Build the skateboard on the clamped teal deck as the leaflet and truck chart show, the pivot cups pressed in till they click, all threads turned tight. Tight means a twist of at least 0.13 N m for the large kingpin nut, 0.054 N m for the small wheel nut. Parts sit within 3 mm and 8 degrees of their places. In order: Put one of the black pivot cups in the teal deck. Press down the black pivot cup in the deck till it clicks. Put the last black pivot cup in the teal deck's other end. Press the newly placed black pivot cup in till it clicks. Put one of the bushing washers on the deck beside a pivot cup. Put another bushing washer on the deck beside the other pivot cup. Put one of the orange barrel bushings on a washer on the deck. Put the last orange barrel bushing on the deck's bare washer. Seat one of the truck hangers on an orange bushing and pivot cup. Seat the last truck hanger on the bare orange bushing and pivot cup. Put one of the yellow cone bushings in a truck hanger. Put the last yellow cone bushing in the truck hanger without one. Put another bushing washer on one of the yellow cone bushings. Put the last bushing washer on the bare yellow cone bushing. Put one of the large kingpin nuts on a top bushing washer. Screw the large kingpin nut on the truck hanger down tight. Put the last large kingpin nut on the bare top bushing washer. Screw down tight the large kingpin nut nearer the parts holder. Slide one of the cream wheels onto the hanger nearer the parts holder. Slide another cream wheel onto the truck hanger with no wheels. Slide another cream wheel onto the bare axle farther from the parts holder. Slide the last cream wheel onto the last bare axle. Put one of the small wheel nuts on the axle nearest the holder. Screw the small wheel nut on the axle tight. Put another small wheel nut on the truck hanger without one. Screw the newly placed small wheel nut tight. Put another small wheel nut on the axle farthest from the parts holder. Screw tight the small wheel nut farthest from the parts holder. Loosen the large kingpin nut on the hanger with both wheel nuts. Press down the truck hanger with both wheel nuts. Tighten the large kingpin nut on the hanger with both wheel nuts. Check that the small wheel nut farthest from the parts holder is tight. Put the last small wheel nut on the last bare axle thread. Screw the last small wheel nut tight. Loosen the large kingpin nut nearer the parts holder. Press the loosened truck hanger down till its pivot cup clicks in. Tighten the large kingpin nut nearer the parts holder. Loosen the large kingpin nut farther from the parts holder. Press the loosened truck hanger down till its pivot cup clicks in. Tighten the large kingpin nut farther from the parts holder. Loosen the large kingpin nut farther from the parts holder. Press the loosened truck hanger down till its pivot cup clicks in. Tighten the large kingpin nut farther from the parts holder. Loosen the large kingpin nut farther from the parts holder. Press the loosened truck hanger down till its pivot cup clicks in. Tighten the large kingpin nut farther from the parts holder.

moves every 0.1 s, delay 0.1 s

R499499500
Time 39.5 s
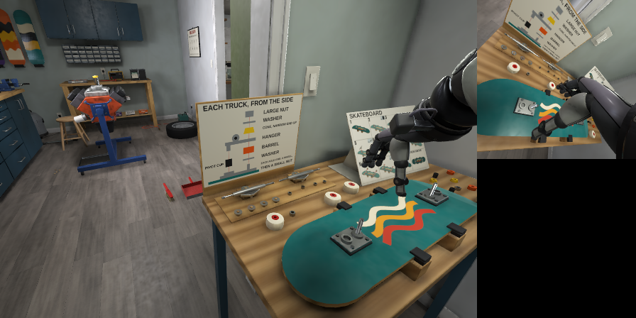C525 R566547337500600500498500600081t513490603i518589604m503590605r489590602e530514251 E500525

R499498500
R499494500e500494500
R499488499e500488500
R499481499e500480500
R499475499e500476500
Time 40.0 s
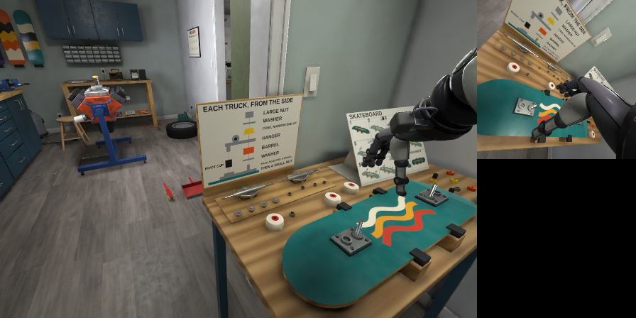C525 R566547337500600500498500600081t513490603i518589604m503590605r489590602e530514251 E500525

R499469500e501474500
R499468500e501473501
R499468500e501473500
R499470500e500473500
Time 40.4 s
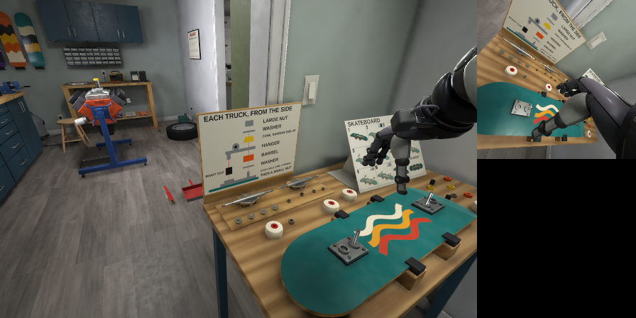C525 R566546337500600500498500600081t513490603i518589604m503590605r489590602e530514251 E500525

R499472500e500473500
R499473500e500473500
R499473500e500473500
R499473500e500473500
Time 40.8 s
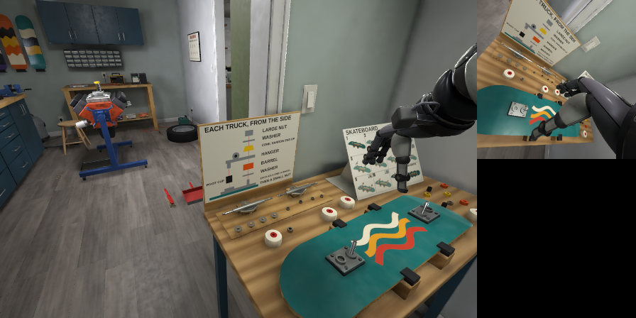C525 R566545337500600500498500600081t513490603i518589604m503590605r489590602e531514251 E500525

R499473499e500473500
R499472499e500473500
R499472499e500473500
R499472500e500473500
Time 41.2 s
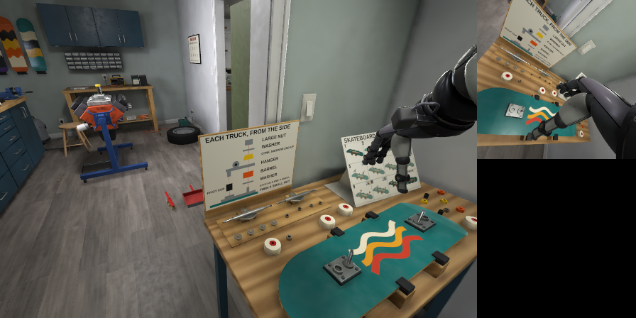C525 R566545337500600500498500600081t513490603i518589604m503590605r489590602e531514251 E500525

R498473500e500473500
R498473500e500473500
R499473500e500473500
R499472500e500473500
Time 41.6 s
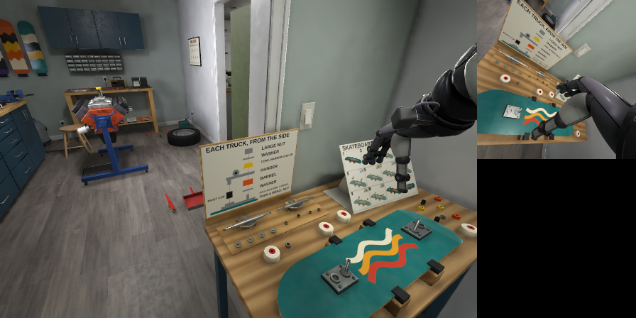C525 R566545337500600500498500600081t513490603i518589604m503590605r489590602e531514251 E500525

R499473500e500473500
R499475499e499473500
R499480499e498474499
R499487499e498481499
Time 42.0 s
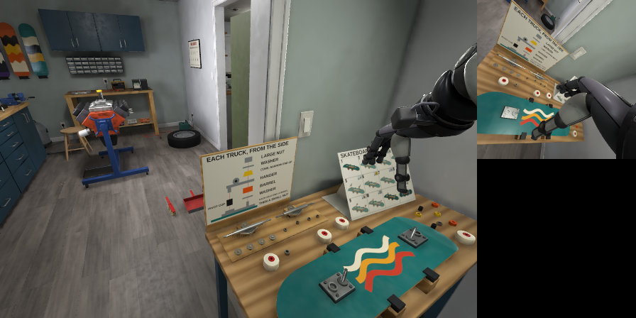C525 R566545337500600500498500600081t513490603i518589604m503590605r489590602e530514251 E500525

hold
hold
hold
hold
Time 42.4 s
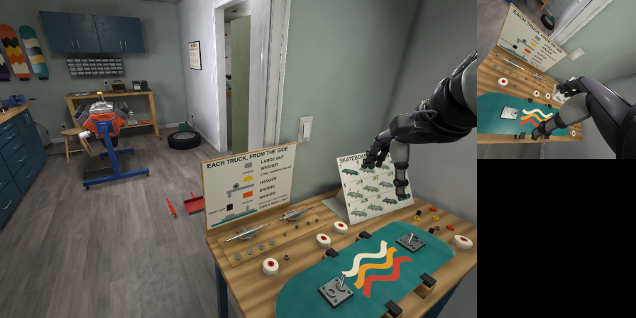C525 R566547337500600500498500600081t513490603i518589604m503590605r489590602e530514251 E500525

hold
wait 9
B500498501
B500490505
B501478510
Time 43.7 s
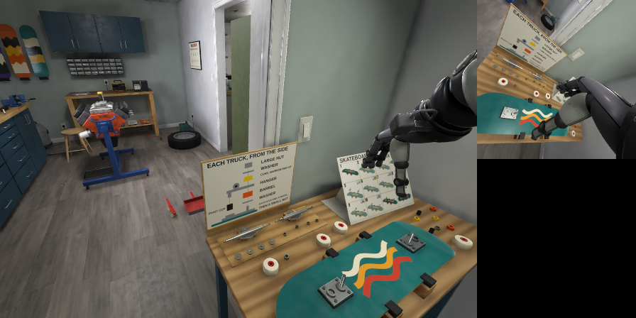C525 R566547337500600500498500600081t513490603i518589604m503590605r489590602e530514251 E500525

B501466516
B501455521
B502446525
B503439528
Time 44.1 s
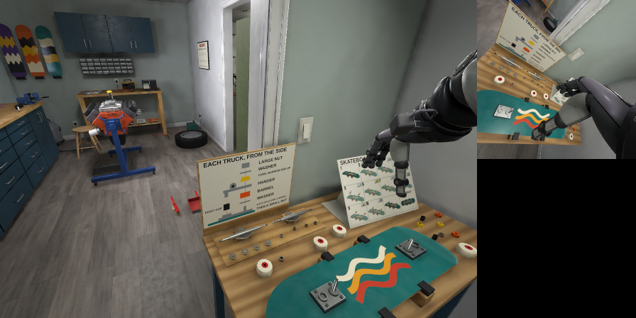C525 R566547337500600500498500600081t513490603i518589604m503590605r489590602e528514251 E500525

B503435530
B503433531
B503433531
B503436530
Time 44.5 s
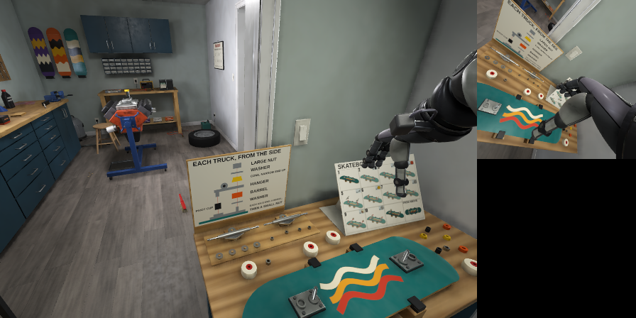C525 R566547337500600500498500600081t513490603i518589604m503590605r489590602e527514251 E500525

B502442527
B502450523
B502460519
B501471514
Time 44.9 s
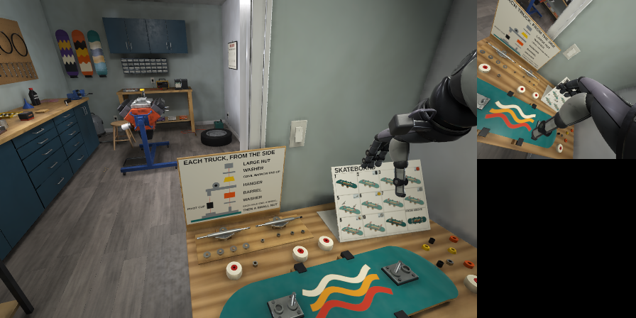C525 R565547337500600500498500600081t513490603i518589604m503590605r489590602e527515251 E500525

B500483509
B501492504
B504491504
B509483509
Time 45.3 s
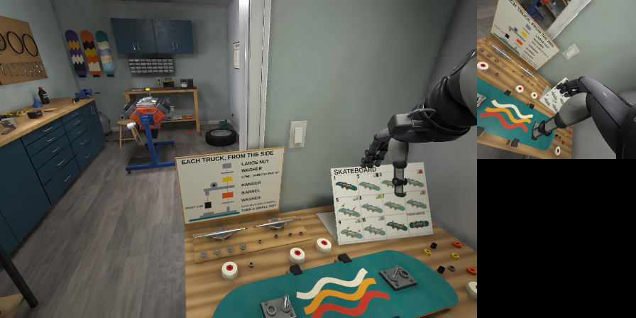C525 R565547337500600500498500600081t513490603i518589604m503590605r489590602e529515251 E500525

B515471516
B521461521
B525453525
B528447529
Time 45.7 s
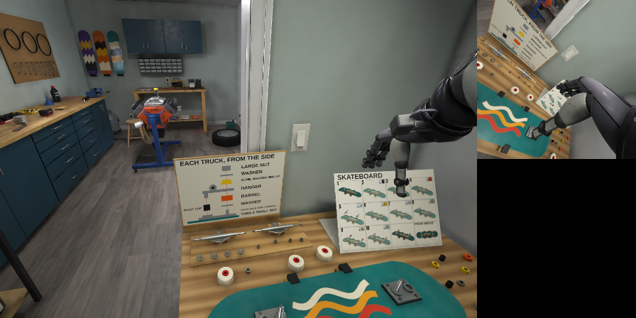C525 R566547337500600500498500600081t513490603i518589604m503590605r489590602e528515250 E500525

B530443531
B532441532
B532441532
B530443531
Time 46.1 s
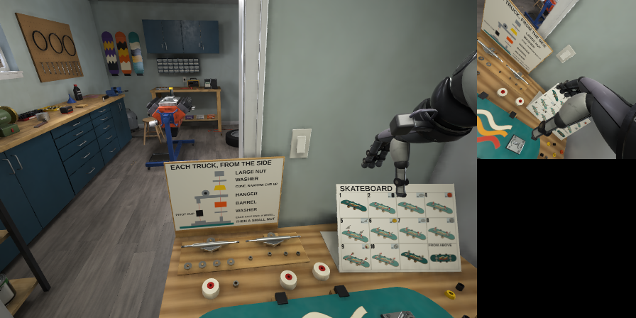C525 R566547337500600500498500600081t513490603i518589604m503590605r489590602e527515249 E500525

B528448528
B524455525
B520463521
B514472516
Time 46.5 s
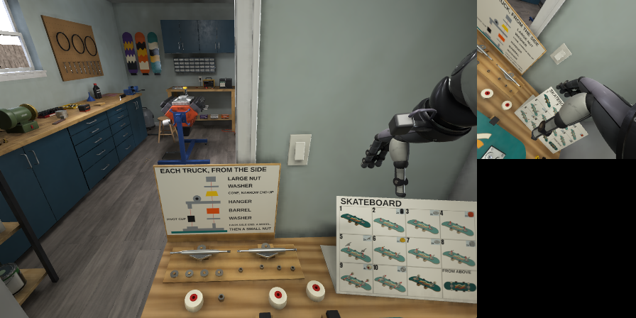C525 R565547337500600500498500600081t513490603i518589604m503590605r489590602e527514249 E500525

B509482509
hold
hold
hold
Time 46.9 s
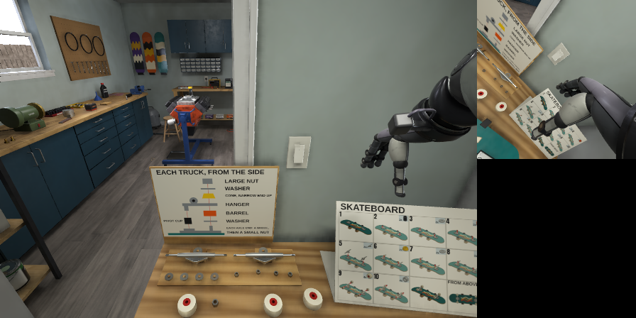C525 R565547337500600500498500600081t513490603i518589604m503590605r489590602e529514251 E500525

hold
hold
hold
hold
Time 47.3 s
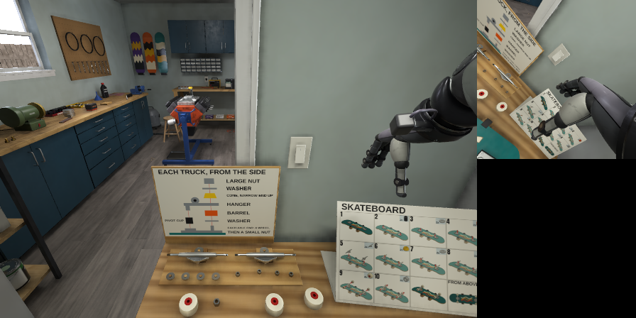C525 R566547337500600500498500600081t513490603i518589604m503590605r489590602e530514251 E500525

hold
hold
Rr500498500
Ri501500500m501500500r500479500
